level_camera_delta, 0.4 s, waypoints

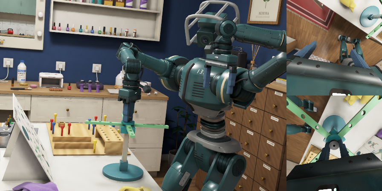R -26 365 1507, 0 100 0, -44 0 -90, 29. L 284 185 1352, 0 100 0, -54 0 84, 110. Base. Camera 603, 2 17 98, 100 -10 0

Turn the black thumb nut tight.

R500501500500500500511 L500500500 B500500500
